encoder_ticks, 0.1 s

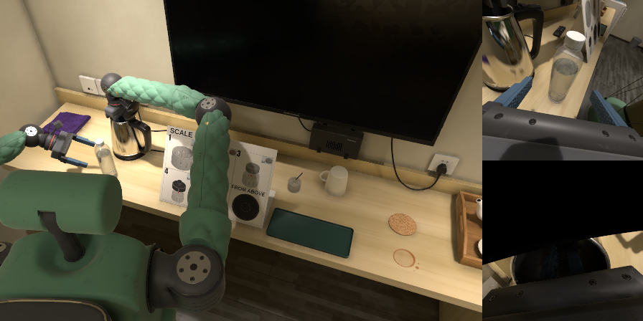R joints 98 4 -104 67 -78 81 0, 895 167 130, 0 0 -100, -87 50 0, 18. L joints 61 67 -67 108 133 -55 -68, 718 265 135, 3 -88 -47, -100 -4 0, 107. Torso joints 553. Base. Camera -382 -350 1205, 71 1 -70, 2 -100 0
3161,2098,867,2806,1164,2969,2049,18,2747,2813,1287,3278,3566,1427,1272,107,553,0,0,2048

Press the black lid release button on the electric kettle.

3154,2099,863,2808,1158,2961,2051,0,2747,2813,1287,3279,3566,1427,1272,107,553,0,0,2048
